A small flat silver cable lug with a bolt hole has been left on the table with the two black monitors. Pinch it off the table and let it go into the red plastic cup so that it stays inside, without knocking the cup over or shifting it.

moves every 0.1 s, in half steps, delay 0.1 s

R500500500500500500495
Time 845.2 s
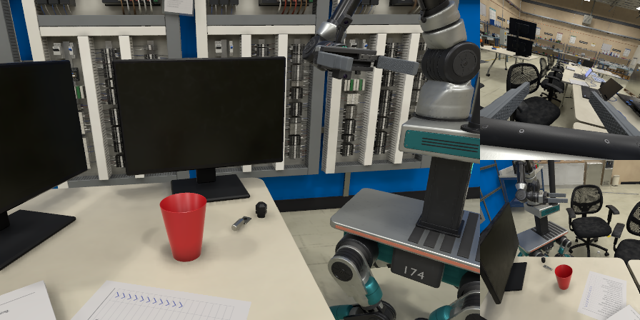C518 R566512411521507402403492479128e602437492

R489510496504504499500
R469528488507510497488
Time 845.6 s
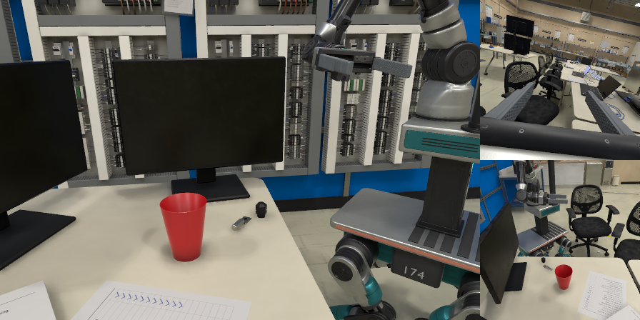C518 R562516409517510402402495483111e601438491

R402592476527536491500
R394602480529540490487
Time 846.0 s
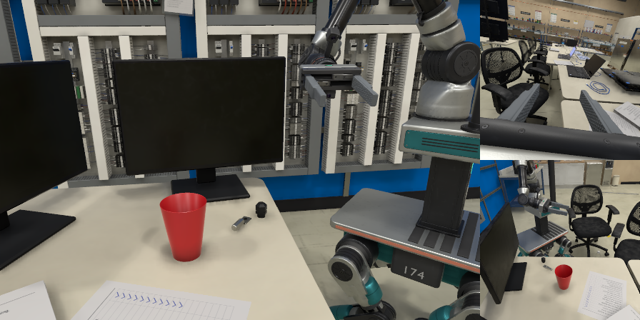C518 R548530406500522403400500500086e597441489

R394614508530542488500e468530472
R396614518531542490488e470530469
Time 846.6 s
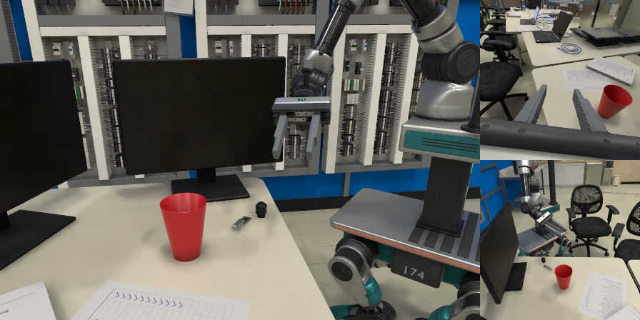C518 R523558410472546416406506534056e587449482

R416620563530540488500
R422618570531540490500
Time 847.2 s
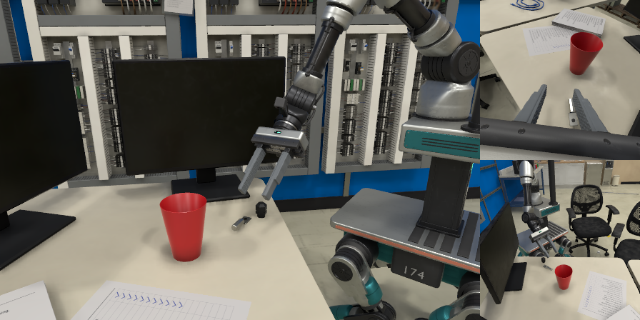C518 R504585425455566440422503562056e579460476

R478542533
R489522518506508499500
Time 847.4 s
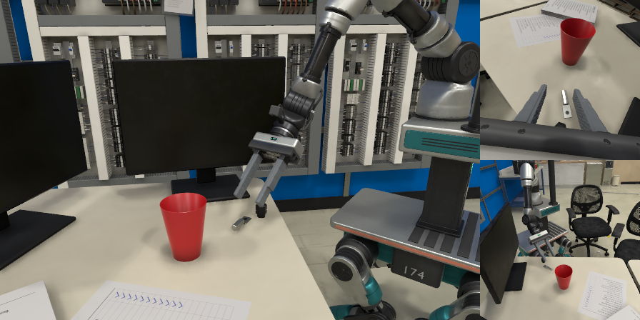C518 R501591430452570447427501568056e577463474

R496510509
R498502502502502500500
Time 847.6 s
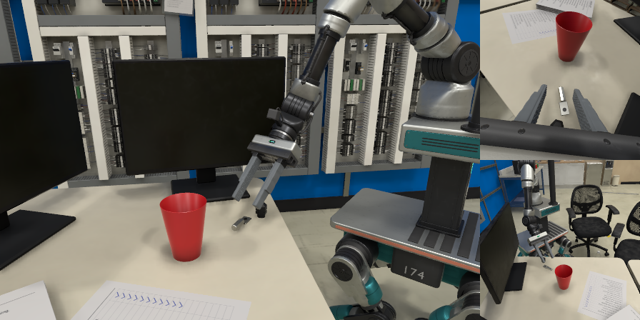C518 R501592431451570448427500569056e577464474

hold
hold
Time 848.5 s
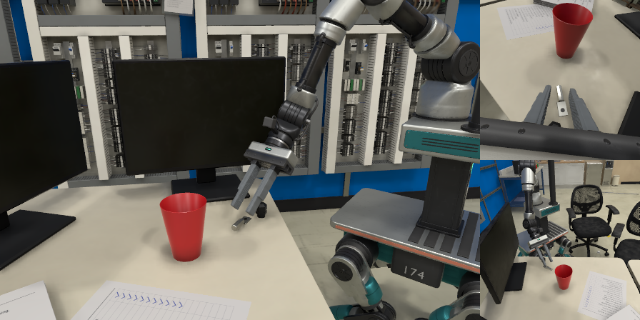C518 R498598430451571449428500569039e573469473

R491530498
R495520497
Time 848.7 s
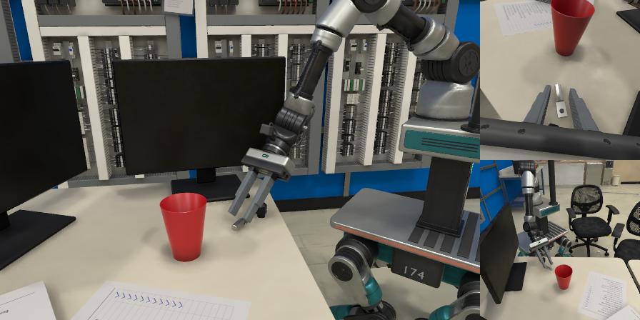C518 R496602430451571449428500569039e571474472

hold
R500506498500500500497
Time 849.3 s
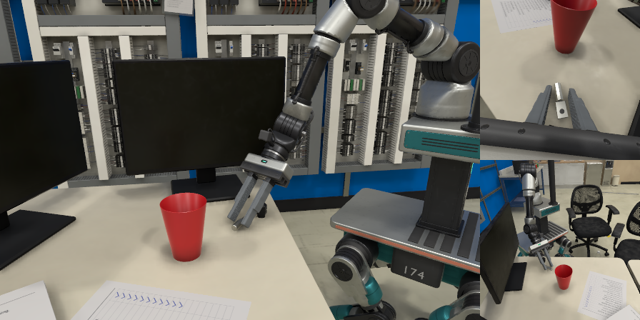C518 R496604429451571449428500569036e571475471

hold
hold
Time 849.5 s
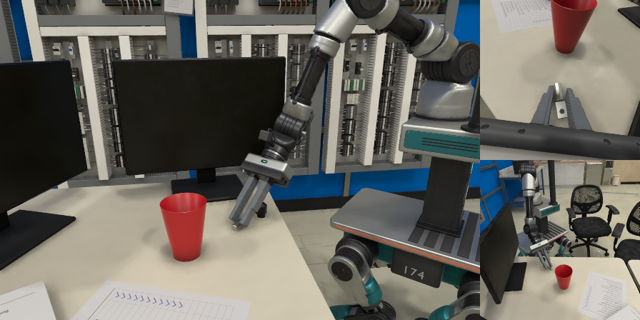C518 R496604429451571449428500569015e570475471

R500500500
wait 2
R500486500
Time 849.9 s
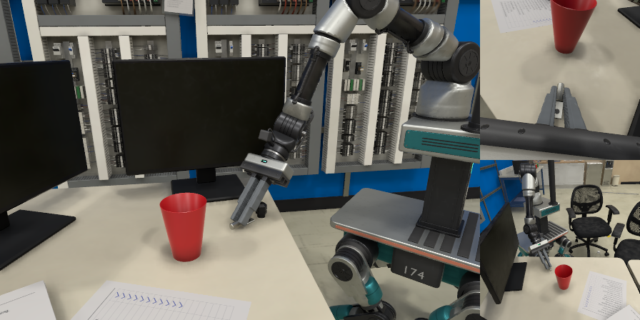C518 R496604430451571449428500569014e570475471

R498470498502498502500
R497446496511488504500
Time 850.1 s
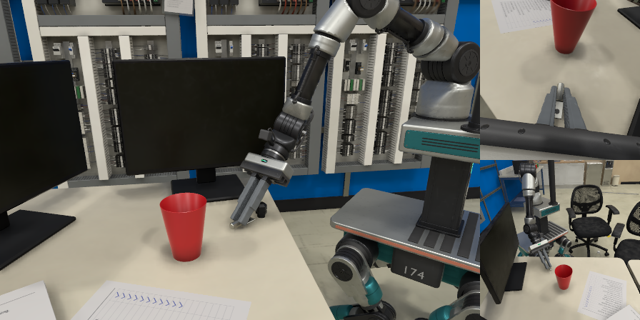C518 R496603430451571449428500569014e571475472

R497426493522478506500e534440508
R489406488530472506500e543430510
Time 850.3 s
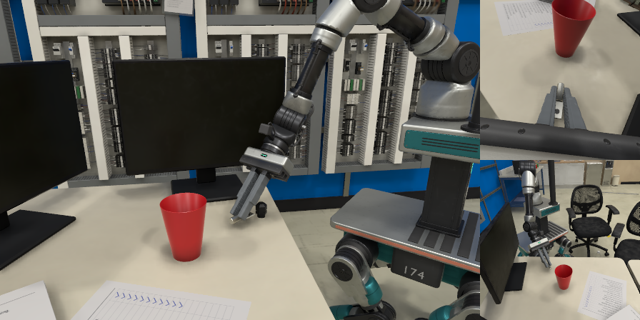C518 R496599429452572450425497567014e572472472

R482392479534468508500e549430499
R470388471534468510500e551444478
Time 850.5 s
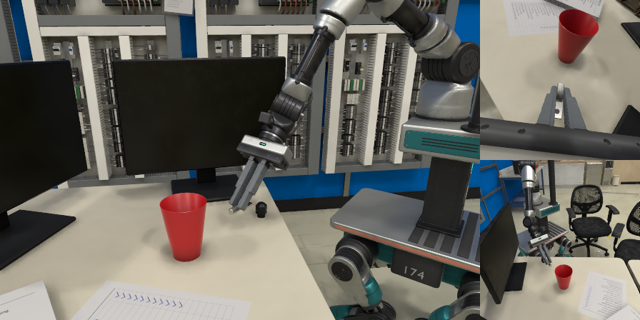C518 R495591428455575452420490559014e575467473

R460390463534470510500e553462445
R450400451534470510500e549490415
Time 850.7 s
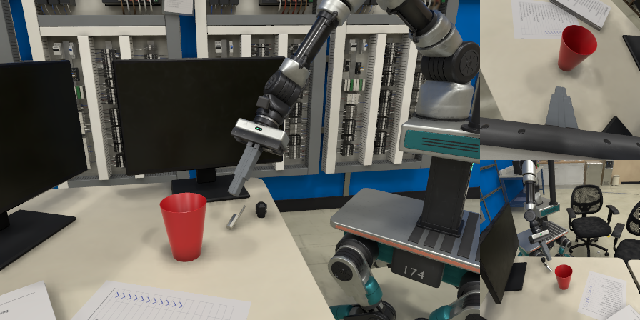C518 R493582425457578455415483550000e579461472

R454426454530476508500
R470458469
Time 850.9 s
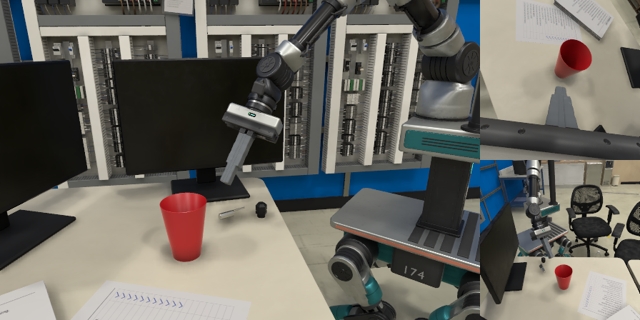C518 R488573421459581459412476541000e583459466

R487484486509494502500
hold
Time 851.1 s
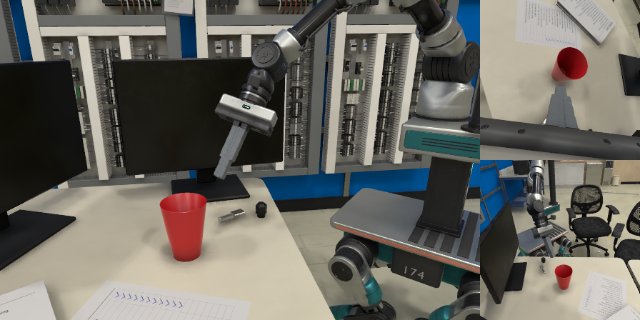C518 R486570419459583462411473536000e586460460

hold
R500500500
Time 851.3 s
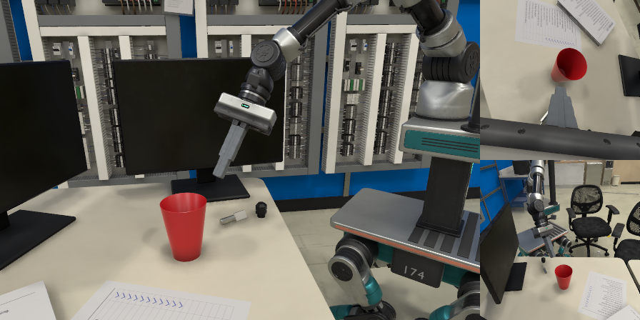C518 R486570419459583462411473536000e586461459

R500500500500500500518
R503504506496504499500
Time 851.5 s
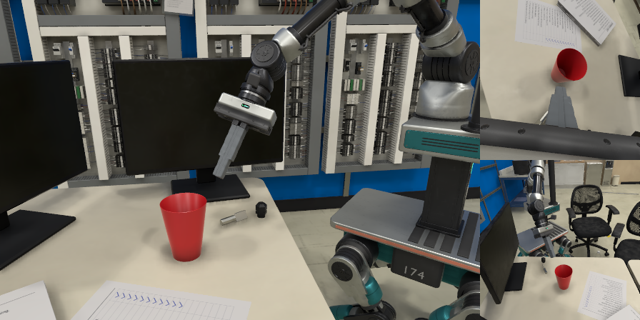C518 R486570419459583462411473536000e586461459

R507512515492512500535
R511524526484520499500
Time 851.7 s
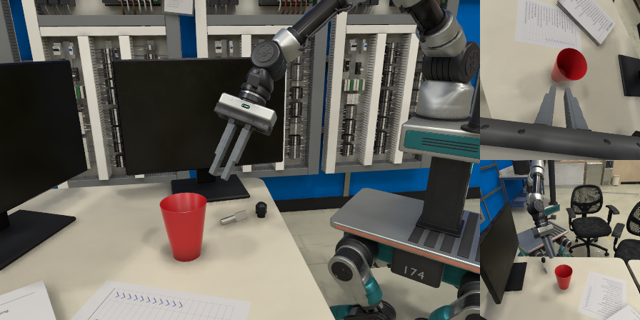C518 R486570419459583461411473537029e586461460

R517536535475528499517
R518542539471532497500
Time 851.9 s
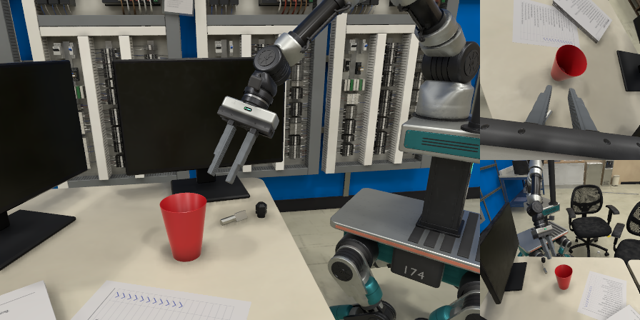C518 R487572421457581460413475543046e585460462

R520544539473534497500e470498575
R521548537473534495504e482508532
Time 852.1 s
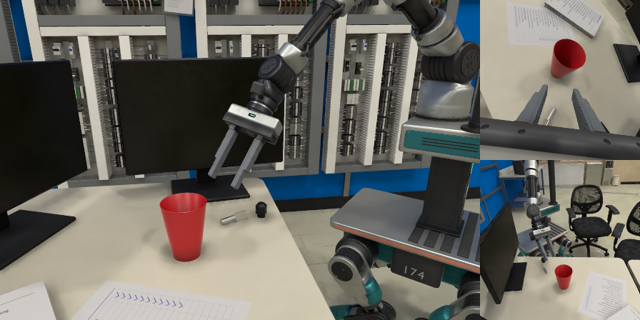C518 R488576424453577457418480553052e582459470

R521552535473534495500
R515554536471536497500
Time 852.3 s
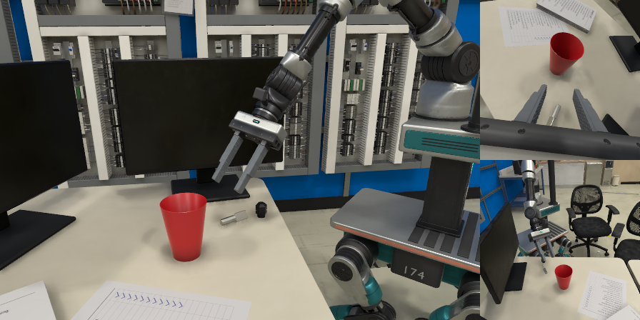C518 R491580427450575456423486562056e581459474

R509548535473534499500
R506544531476530501500
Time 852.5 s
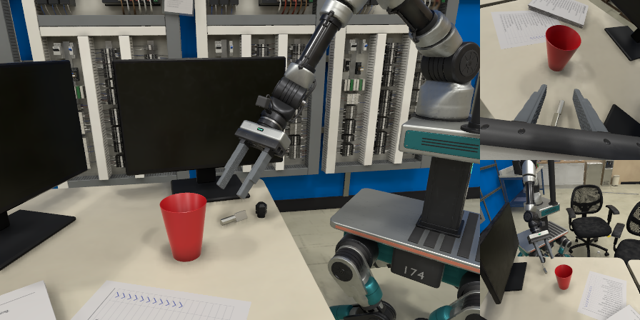C518 R492584430447572455430492571056e580461472

R505536524482524499500
R503530518488516500500
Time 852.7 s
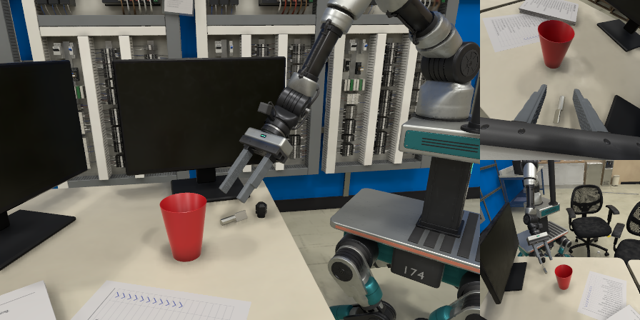C518 R492588432443569455436497577056e579463470

R502518510494510501500
hold
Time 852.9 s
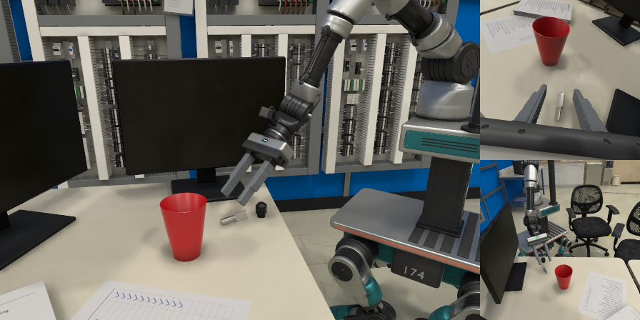C518 R493590433441567455439500579056e578465468

hold
hold
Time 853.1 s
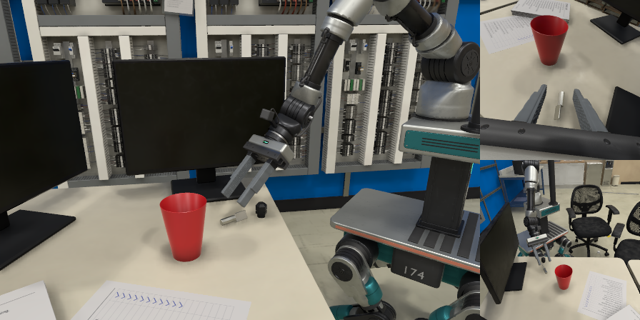C518 R493591434440567456440500580056e578466468

hold
R498512502
R494528503500500500488
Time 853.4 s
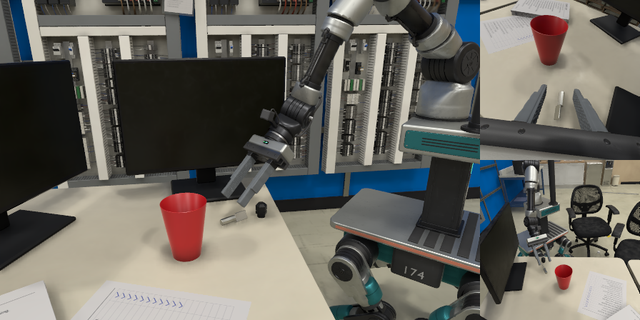C518 R493591434440567456440500580056e578466467

R489546506
R485558505500502500482
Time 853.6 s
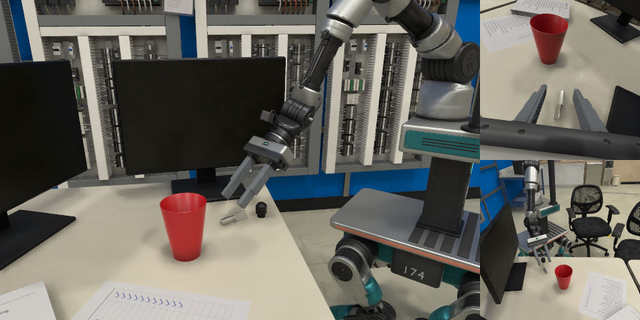C518 R493593434440567456440500580056e577468467

R487554505
R490544500
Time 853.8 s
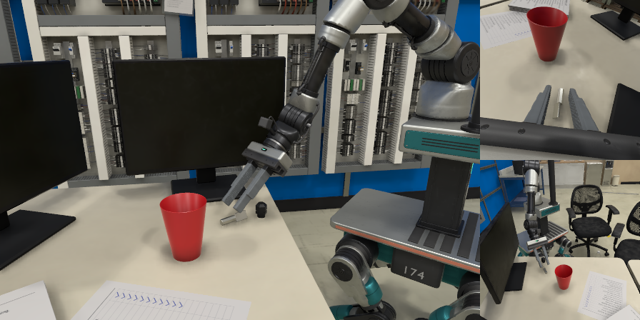C518 R491598435440567456441500580038e574473466

R494530499
R496520499
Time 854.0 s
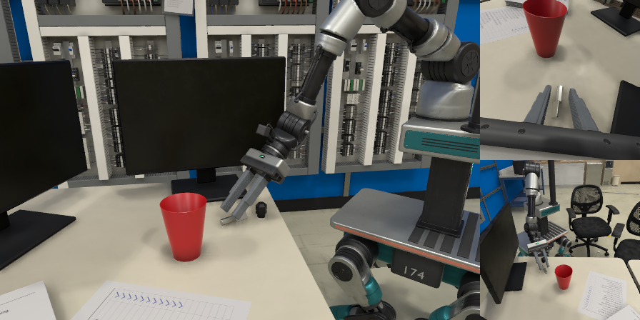C518 R490601435440567456441500581038e573475466

hold
R500506500500500500497
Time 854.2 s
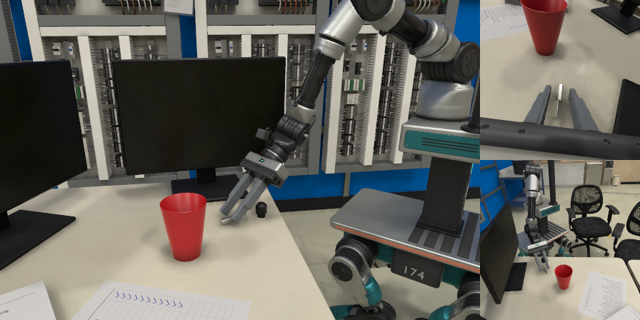C518 R490603435440567456441500581038e572477465

R500502500
R500502500500500500463
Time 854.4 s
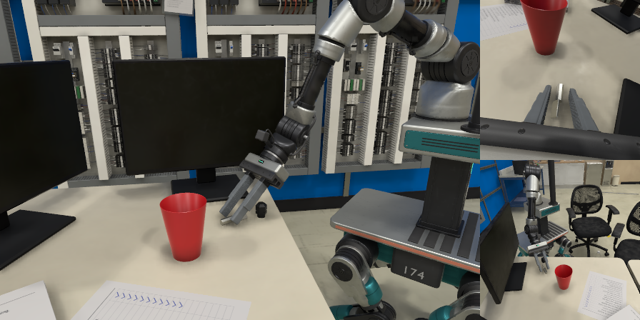C518 R490604434440567456441500581037e572477465

hold
hold
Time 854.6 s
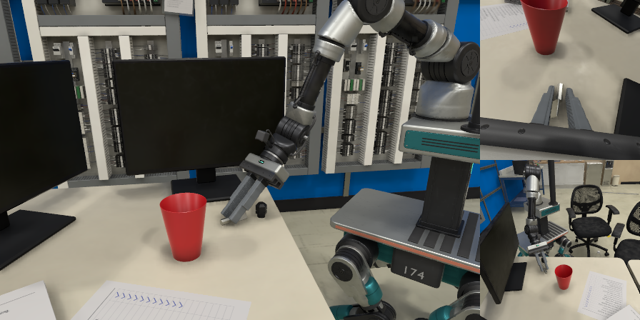C518 R490604434440567456441500581014e572477465

hold
hold
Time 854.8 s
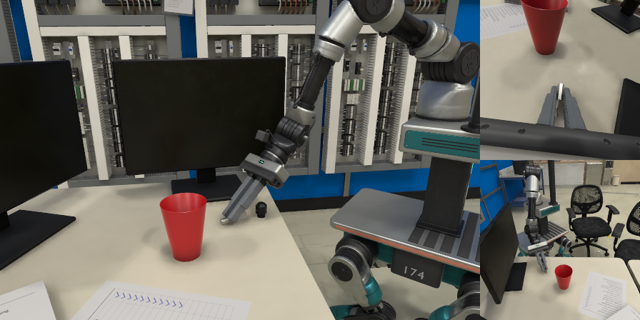C518 R490604434440567456441500581014e572477465

hold
R500486500
R500470500502498500500
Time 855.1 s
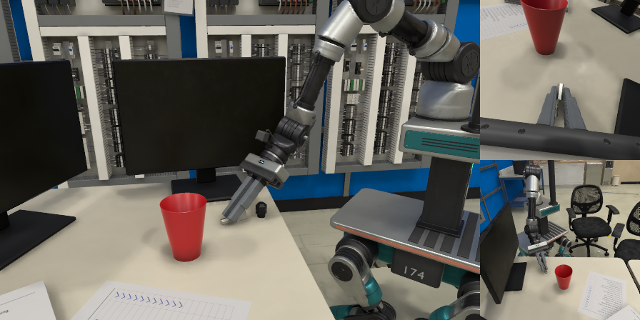C518 R490604434440567456441500581014e572477465

R499444496512488500500
R498426492524478499500
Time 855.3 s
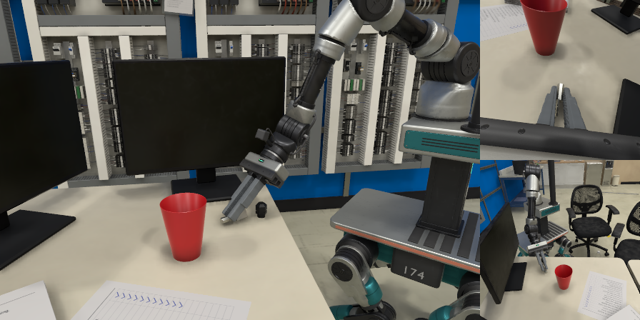C518 R490602435440567456441500581014e572476466

R493406483533472500500
R487396476535470499500
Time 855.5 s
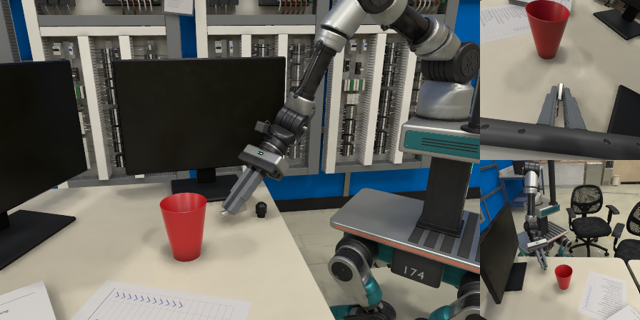C518 R490595434443570457435494576014e576468468

R483408477529476501500
R482428483523482502500
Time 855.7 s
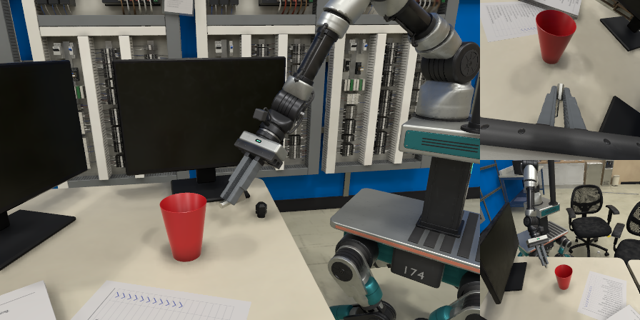C518 R490589432446574459430489571014e578464471

R482448483515486503500e502480542
R482460483513488504500e507488505
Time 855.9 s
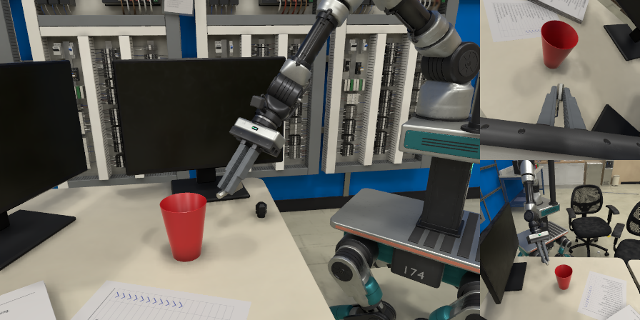C518 R488582430449577462426484566014e578461477

R484464481511490502500e519490462
R486466480513490502500e527492438
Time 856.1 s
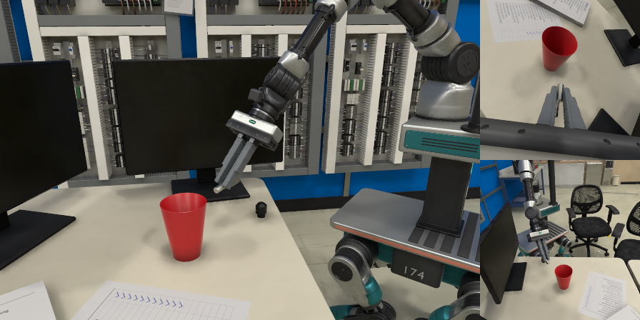C518 R486578428449578463424480562014e579459477

R486466478512490500500e531496429
R474456460520484500500e534512404
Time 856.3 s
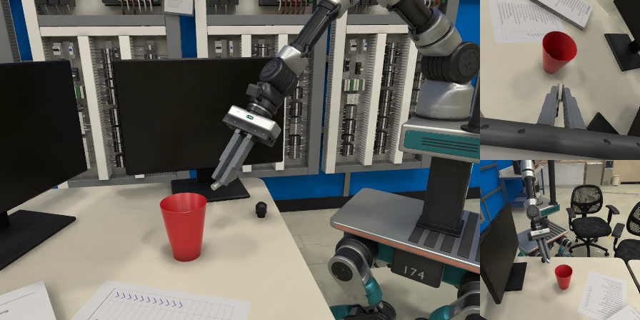C518 R485576427450578463423478559014e581459474

R458444439529478501500e536534381
R443444415537472501500e524564373
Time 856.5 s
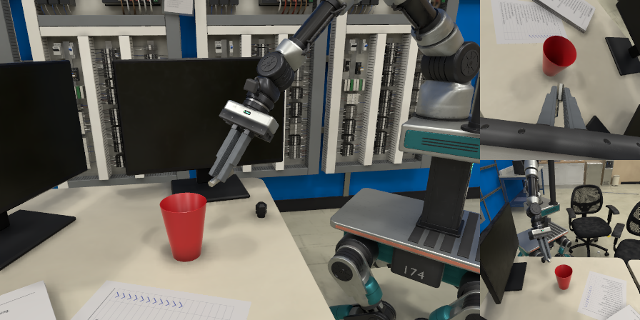C518 R484573425451580464420476556014e583459468

R436454402539470503500e504594385
R437474404541468502500
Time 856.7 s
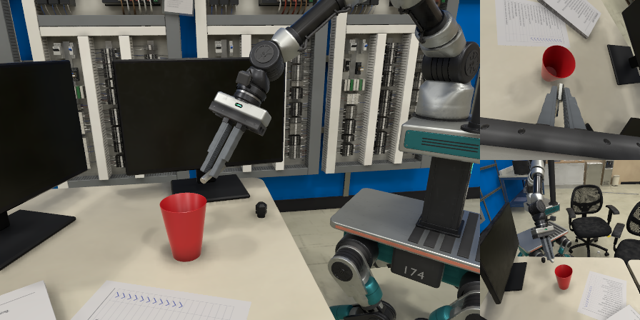C518 R479568419454583468416471547014e585463457

R442490411540468505500
R453500428540466505500
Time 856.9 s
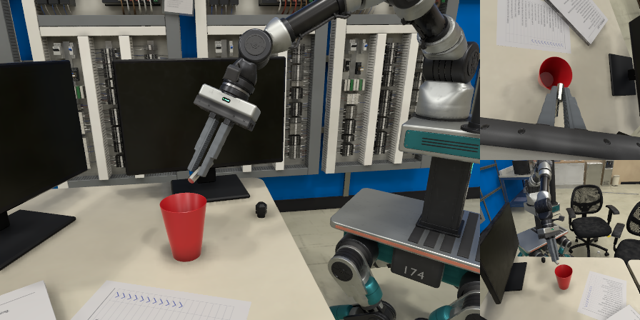C518 R474565411457586474413467535014e584472449

R465506446540464505500
R479506467540450509500
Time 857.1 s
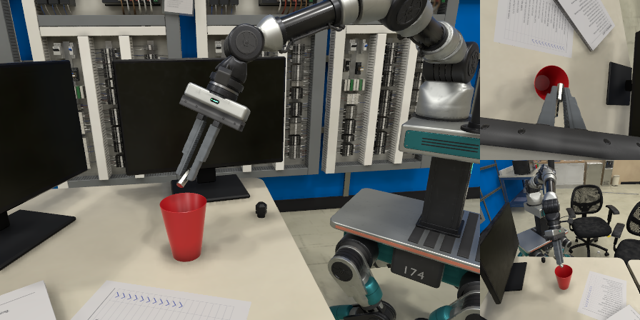C518 R469565404458589480410463523014e581483445

R489504484541430510500
R497500493543406514500
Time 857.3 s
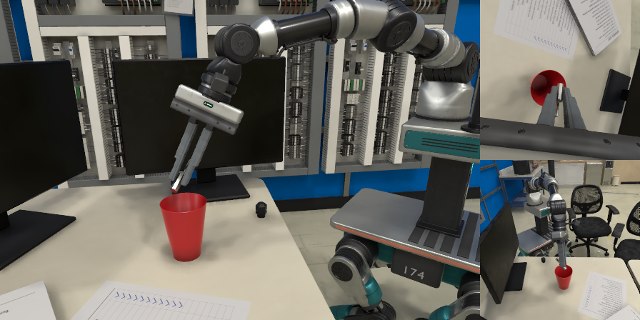C518 R467566401459590486409460507014e577493445

R499498496550388517500
R500500500554380518500
